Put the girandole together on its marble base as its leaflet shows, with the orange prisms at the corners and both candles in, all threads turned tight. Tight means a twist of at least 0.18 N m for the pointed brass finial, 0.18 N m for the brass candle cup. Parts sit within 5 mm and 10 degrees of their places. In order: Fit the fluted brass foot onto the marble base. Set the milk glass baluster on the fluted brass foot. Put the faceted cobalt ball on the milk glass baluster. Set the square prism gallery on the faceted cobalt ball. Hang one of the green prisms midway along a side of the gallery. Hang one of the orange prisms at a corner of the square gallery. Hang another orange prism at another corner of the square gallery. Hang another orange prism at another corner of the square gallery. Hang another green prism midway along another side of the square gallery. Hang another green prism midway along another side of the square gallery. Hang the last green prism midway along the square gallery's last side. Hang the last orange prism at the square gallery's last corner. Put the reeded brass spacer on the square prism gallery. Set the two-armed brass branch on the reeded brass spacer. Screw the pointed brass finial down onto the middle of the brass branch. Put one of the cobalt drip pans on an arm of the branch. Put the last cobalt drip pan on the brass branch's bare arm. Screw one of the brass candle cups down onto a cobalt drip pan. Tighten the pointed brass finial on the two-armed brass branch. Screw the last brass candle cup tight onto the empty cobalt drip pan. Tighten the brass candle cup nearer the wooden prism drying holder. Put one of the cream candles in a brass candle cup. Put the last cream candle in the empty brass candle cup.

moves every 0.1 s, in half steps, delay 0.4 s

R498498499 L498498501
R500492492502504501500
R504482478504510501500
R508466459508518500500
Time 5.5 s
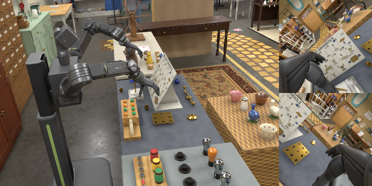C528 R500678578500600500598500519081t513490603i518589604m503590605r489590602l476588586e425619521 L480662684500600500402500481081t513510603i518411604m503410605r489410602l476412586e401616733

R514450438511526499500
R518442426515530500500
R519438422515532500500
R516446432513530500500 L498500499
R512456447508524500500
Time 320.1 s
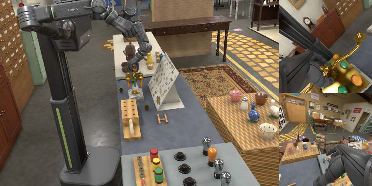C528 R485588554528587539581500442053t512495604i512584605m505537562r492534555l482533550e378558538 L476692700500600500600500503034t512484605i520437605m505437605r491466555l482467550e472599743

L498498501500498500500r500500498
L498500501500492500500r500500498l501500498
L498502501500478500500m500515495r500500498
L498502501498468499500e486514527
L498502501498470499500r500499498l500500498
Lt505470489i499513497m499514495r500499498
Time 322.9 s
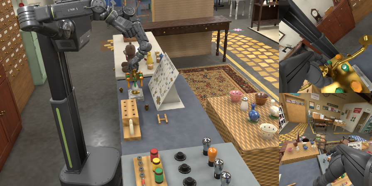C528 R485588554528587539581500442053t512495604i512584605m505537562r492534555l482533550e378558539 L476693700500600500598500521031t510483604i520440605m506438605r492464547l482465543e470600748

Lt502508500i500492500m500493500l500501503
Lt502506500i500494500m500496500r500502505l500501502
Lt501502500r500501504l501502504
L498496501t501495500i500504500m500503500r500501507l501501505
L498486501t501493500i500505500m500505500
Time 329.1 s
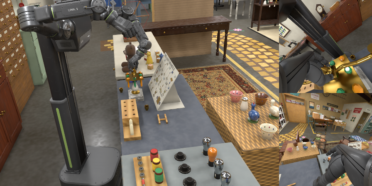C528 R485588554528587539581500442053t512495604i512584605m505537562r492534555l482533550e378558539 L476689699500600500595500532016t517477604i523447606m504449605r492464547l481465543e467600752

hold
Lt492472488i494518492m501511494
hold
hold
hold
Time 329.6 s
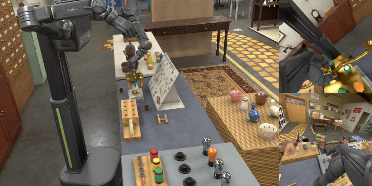C528 R485588554528587539581500442053t512495604i512584605m505537562r492534555l482533550e378558539 L476689699500600500598500521017t517477604i523447606m504449605r492464547l481465543e468601750

L501498498501516498500t492472488i499518493m500512495
L501498498501530498500
L499498498500530500500
hold
Lt491472488
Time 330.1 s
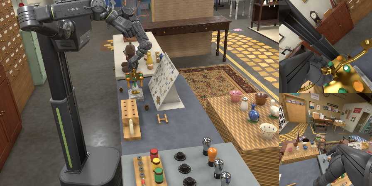C528 R485588554528587539581500442053t512495604i512584605m505537562r492534555l482533550e378558539 L476689700500600500598500518018t515477604i518447605m505447605r492464547l481465543e469601750

hold
hold
hold
Lt505485495i496513495m499508496
Lt505509504i499502499m500499500
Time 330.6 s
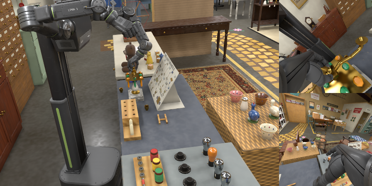C528 R485588554528587539581500442053t512495604i512584605m505537562r492534555l482533550e378558539 L476689699499600500600501505017t515477604i522448605m506447605r492464547l481465543e470601748

Lt503518507i500497501m500496501
Lt503518506i501496500m500495501
L505502506t504516505i500497500m500495501
Lt504511503i500498500
Lt504509501i500494500m500493500r500501501l500500501
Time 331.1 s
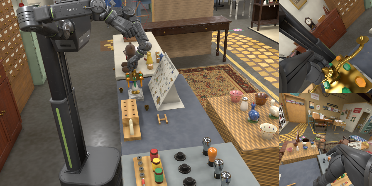C528 R484588553528587539581500442053t512495604i512584605m505537562r492534555l482533550e378558539 L475689699499600500600501504000t501460597i522449605m506451604r492464547l481465543e470601747

L497498503t505507501i499491499m500490499
Lt506505501i498493499r500500504l501502504
Li498497500m500497500r500501503l501503504
Lt503501501r500501506l501501504
Lt502500501i499501501m499501501l500500503
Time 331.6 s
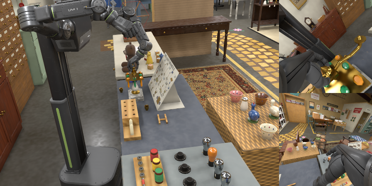C528 R485588554528587539581500442053t512495604i512584605m505537562r492534555l482533550e378558539 L476689699500600500600500504026t506480603i523441606m506442605r492465547l481465543e470601747

Li499501500r500501504
Lr500500502
Ll500500501
hold
hold
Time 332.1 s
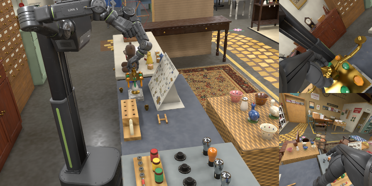C528 R485588554528587539581500442053t512495604i512584605m505537562r492534555l482533550e378558539 L476689699500600500600500504035t512484604i520437606m505437605r492466554l482467548e470601747

L499498502501488498500
L499498502501474498500e494494513
L498496501500458500500
L497494503498448499500
L497492503498440499500
L497492503498438499500
L499492504500436500500e473494542
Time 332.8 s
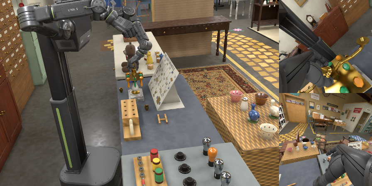C528 R485588553528587539581500442053t512495604i512584605m505537562r492534555l482533550e378558539 L476689699500600500599500512034t512484605i520437605m505437605r492466555l482467550e470601748

L499492504500436500500e470490543
L499492502500436500500e472492540
L498492501498438499500e470496539
L498494501498448499500e474498532
L497496503498460499500
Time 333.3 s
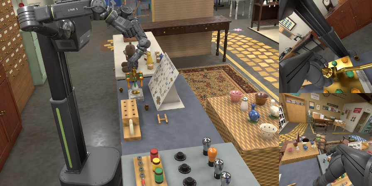C528 R485588554528587539581500442053t512495604i512584605m505537562r492534555l482533550e378558538 L476688699500600500586500550034t512484605i520437605m505437605r492466555l482467550e465600756

hold
L498498501500488500500
hold
hold
hold
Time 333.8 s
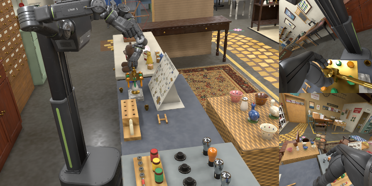C528 R485588554528587539581500442053t512495604i512584605m505537562r492534555l482533550e378558539 L476687699500600500564499577034t512484605i520437605m505437605r492466555l482467550e459598764

hold
Lt500494500i500505500m500505500
L498498501
Lt500494500i500505500m500505500
Lt500495500i500505500m500505500
Lt500495500i500505500m500505500
Lt500495500i500505500m500505500
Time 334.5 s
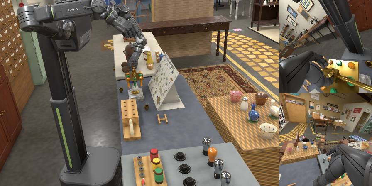C528 R485588554528587539581500442053t512495604i512584605m505537562r492534555l482533550e378558539 L476687700500600500560499580032t512483605i520438605m505438605r492466555l482467550e458598765

Lt500495500i500505500m500506500
Lt500499500i500505500m500505500
Li500505500m500501499
L498500501i500505500
Lt500496499i500502500m500503499
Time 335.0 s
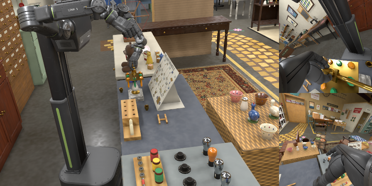C528 R485588554528587539581500442053t512495604i512584605m505537562r492534555l482533550e378558539 L476687700500600500560499580017t512475605i520446605m505445606r492466555l482467550e458598765

Lt502485496i499505498m500507498r500500499
Lt503476491i498510496m500511496r500500497l501500498
Lt502479492i498509496
Lt502477491i498510496m499511495
L498500501500500500500m499512495r500500498l500500498
Lt502476490i498510495r500500498
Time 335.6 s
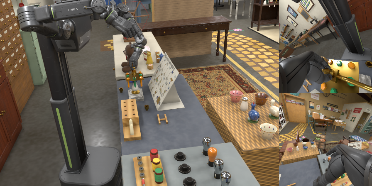C528 R485588554528587539581500442053t512495604i512584605m505537562r492534555l482533550e378558539 L476686699500600500560500580011t512474605i520452606m505449605r492466555l482467550e458598765

L498500501500502500500r500500498l500500498
Lt503475489i498510495m500512494r500500498l501499498
Lt504474489m500513494r500500498
L498500499502502499500i498510496r500500498l500499498
Lr500499498
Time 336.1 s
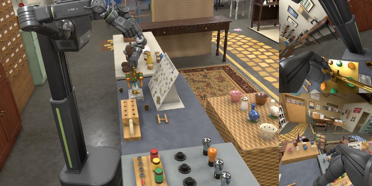C528 R485588554528587539581500442053t512495604i512584605m505537562r492534555l482533550e378558539 L476686700500600500560500580009t512473605i520453605m504449605r492466551l482467547e458598765

hold
Lt504471486i497511495m500514493l500499499
Lt504469485i497512495m500515493r499499499
L498502501m500515492
L498506501
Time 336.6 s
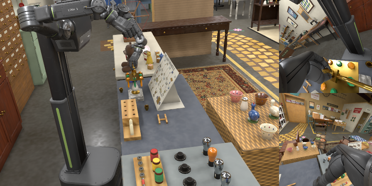C528 R485588554528587539581500442053t512495604i512584605m505537562r492534555l482533550e378558539 L476686700500600500561501579009t512473605i520453605m504450605r492466548l482466544e458599765

L498508501i497513494r500499499
L498510501
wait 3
L499512502
L499516502
hold
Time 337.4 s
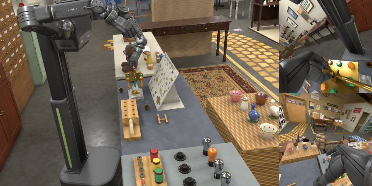C528 R485588554528587539581500442053t512495604i512584605m505537562r492534555l482533550e378558539 L476687699500600499561501579008t512473605i520454604m505450604r492464547l482465543e458599764

hold
L499516502
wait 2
L499516502501502498500
L499518502501506498500
L499522502502514499500
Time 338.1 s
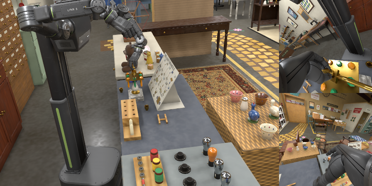C528 R484588554528587539581500442053t512495604i512584605m505537562r492534555l482533550e379558539 L476687699499600499561501579008t512473605i520454604m505450604r492464547l482465543e459599764

L499524502502520499500
L499524502502518499500
hold
L499524504
hold
Lm500512494
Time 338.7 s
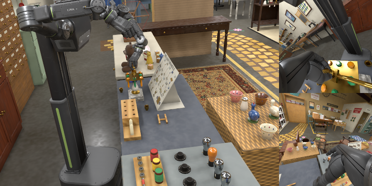C528 R484588554528587539581500442053t512495604i512584605m505537562r492534555l482533550e379558539 L476687699499600499567501575008t513473605i520454604m505451604r492464547l482465543e459600763

hold
L499524504502504499500
L499524504502516499500
L499524504502528499500e521508473
L499524504502528499500e521508473
Le514504481
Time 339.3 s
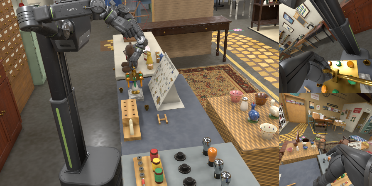C528 R484588553528587539581500442053t512495604i512584605m505537562r492534555l482533550e378558539 L476687699499600499569501572008t514474605i520454604m506452603r492464547l482465543e460600762

hold
hold
hold
L498524506502516499500
L498524506502530499500
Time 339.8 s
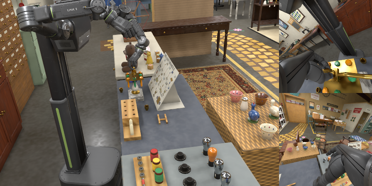C528 R484588553528587539581500442053t512495604i512584605m505537562r492534555l482533550e379558539 L476687699499600499578501563008t516474605i520454604m507452603r492464547l482465543e462600760

L498524506502528499500
hold
hold
L500524508500504500500
hold
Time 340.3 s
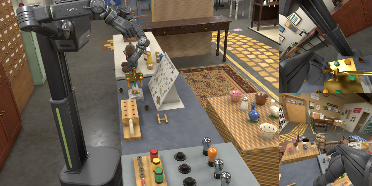C528 R484588553528587539581500442053t512495604i512584605m505537562r492534555l482533550e378558539 L476687699500600500583501555008t518474605i520454604m507453602r492464547l482465543e463600758

hold
hold
L500524508502518499500
L500524506502530499500
L500524508501530498500
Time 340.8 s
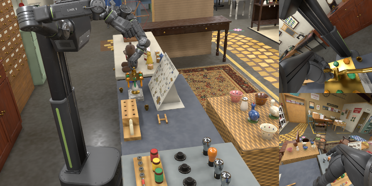C528 R484588553528587539581500442053t512495604i512584605m505537562r492534555l482533550e379557539 L476687699499600499586501551008t519474605i520454604m507453602r492464547l482465543e464600757

hold
L500524508
hold
hold
hold
L500524508502516499500
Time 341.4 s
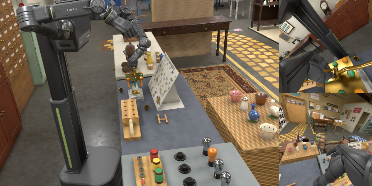C528 R484588553528587540581500442053t512495604i512584605m505537562r492534555l482533550e379557539 L476687699499600499592501540008t520474605i519453604m507454602r492464547l482465543e466600755

L500524508502530499500e517504472
L500524508502530499500
hold
hold
Lt495467485m498508497
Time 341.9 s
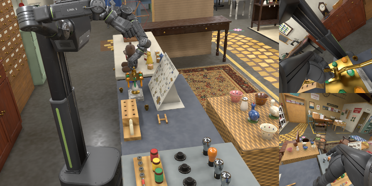C528 R484588553528587539581500442053t512495604i512584605m505537562r492534555l482533550e379557539 L476687699500600499594501535008t521474605i519453604m507455602r492464547l482465543e466600754

hold
hold
L502518509500490500500
L502512509500478500500
L500508508501470498500
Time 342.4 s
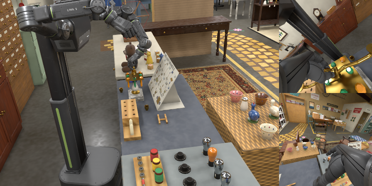C528 R484588553529587539581500442053t512495604i512584605m505537562r492534555l482533550e379557539 L476687699500600500597500525007t522474605i519453604m506456602r492464547l482465543e468600751

L500504508501468498500
L500500506501472498500
L498498506501476498500
hold
hold
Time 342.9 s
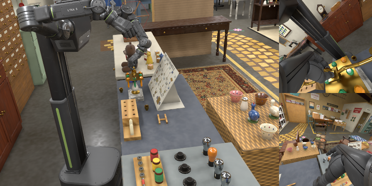C528 R485588553528587539581500442053t512495604i512584605m505537562r492534555l482533550e379557539 L476687699499600500593501536007t520473605i520452605m505455602r492464547l482465543e467600753

Lt499470485m499511495
hold
hold
hold
Lt500479492i498510496m501508497
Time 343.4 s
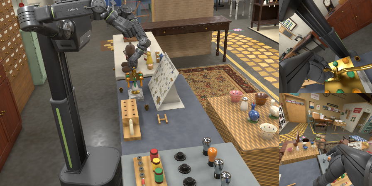C528 R485588554528587539581500442053t512495604i512584605m505537562r492534555l482533550e378558539 L476687699500600499588500547007t519472605i520452605m505453603r492464547l482465543e465600757

Lt500493498i499503499m501503499
Lt500501500i500499500m500499500
Lt500501500i500498500
Lt500501500i500498500m499498500
Lt500502500i500498500m500498500
Lt499506499i500494500m500494500r500501501l500501501
Lt497510499i500489500m500485501l500500502
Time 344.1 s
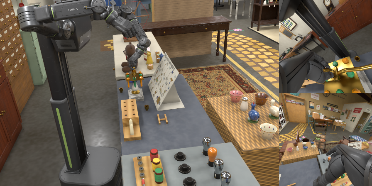C528 R485588553528587539581500442053t512495604i512584605m505537562r492534555l482533550e378558539 L476687699500600500588500547009t519474605i520452605m504453603r492464547l482465543e464600757

Lt496509500i500489501m501485502r500500504l500501503
Lt496506500i500492500m502491501r500501503l501502504
Lm502498501r500501506l501502504
Lt498501500l500500502
Lr500500504l500500502
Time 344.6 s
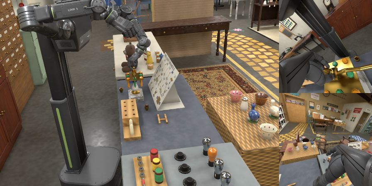C528 R485588554528587539581500442053t512495604i512584605m505537562r492534555l482533550e378558539 L476686699500600500588500547022t518479604i520445605m503445604r492465547l482465544e464599757

Lt499500500
Lr500500501
Ll500500501
hold
hold
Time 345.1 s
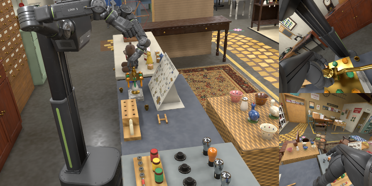C528 R485588554528587539581500442053t512495604i512584605m505537562r492534555l482533550e378558539 L476687699500600500588500547036t513485605i520437605m505437605r492466555l482467549e464599757

Li500498500
Lt499506501i498492502m499508496
Lt499515501i496483501m499519483
Lt500521500i495482500m500525467
Lt501519498i495483497m501517463
Li496490497m501513474
hold
Lm500500496
Lm500500496
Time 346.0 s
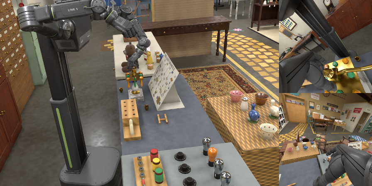C528 R485588553528587539581500442053t512495604i512584605m505537562r492534555l482533550e378558539 L476687699500600500588500547052t512502605i516418606m504457583r492466555l482467550e465600757

L498498501503486503500t500496501i500506501
L498498499510462507500t500490501i500511501e499498502
L500500500517440513500t500487501i500512501
L502500499520426518500t500488500i500508499
L504500499521420521500t500489500i500508499e493498510
